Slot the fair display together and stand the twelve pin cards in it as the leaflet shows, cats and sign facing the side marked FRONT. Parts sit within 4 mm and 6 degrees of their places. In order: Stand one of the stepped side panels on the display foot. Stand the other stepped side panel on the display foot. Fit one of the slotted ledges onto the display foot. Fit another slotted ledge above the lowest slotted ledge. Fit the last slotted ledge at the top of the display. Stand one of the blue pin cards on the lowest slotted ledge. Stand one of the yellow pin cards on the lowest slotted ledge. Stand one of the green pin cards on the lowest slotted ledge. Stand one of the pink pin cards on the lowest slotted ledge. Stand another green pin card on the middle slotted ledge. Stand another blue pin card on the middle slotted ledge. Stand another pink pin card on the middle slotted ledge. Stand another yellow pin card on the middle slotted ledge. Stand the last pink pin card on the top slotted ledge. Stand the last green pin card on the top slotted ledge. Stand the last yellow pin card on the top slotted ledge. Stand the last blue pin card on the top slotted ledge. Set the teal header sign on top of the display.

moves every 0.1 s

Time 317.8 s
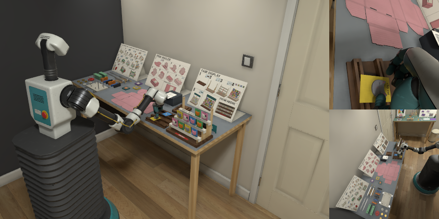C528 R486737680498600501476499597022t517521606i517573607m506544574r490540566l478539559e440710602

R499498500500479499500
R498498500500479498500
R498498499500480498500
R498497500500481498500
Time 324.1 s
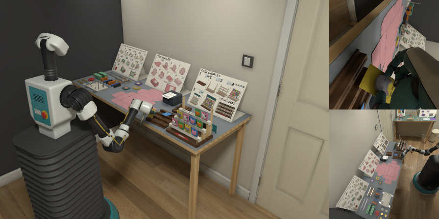C528 R479730680557555561425504566016t518525606i518568608m506545564r490542558l478542552e427726577

R493496498513496484500
R494496499514496484500
R493497499514496485500
R494498499514495485500
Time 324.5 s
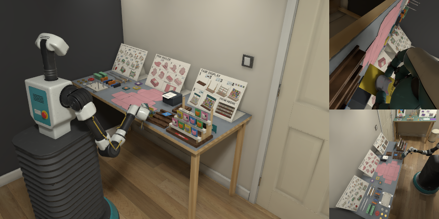C528 R477728680562530572423508563016t518525606i518568608m506545564r490542558l478542552e423729569

R494499499513495484500
R496500499513496485500
R496501499512497487500
R496506499508498491500
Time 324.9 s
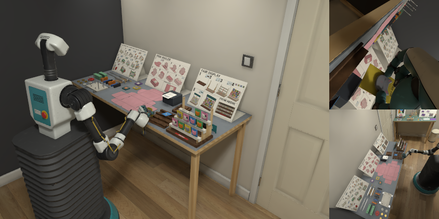C528 R476728680562506578421512561016t518525606i518568608m506545564r490542558l478542552e421729563

R496509500504499494500
R497508500
hold
hold
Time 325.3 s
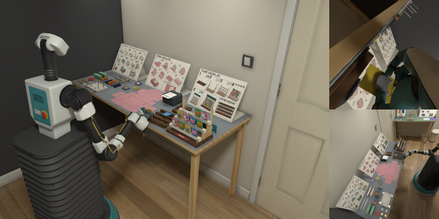C528 R475730680561503579422514561016t518525606i518568608m506545564r490542558l478542552e420729562

hold
R498499500500499501500
R498500500
R498501500
R499502500
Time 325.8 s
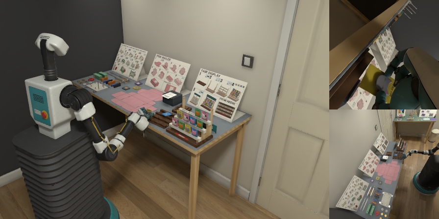C528 R475731680561503579421513560016t518525606i518568608m506545564r490542558l478542552e421729561

R499502500
R499501500
hold
hold
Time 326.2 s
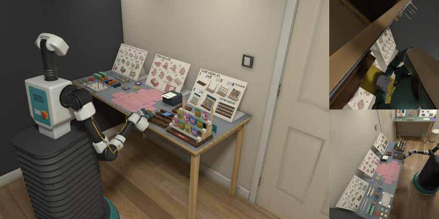C528 R475732680561503579421513560016t518525606i518568608m506545564r490542558l478542552e420729561

hold
R499500500
R498501501
hold
R497499502
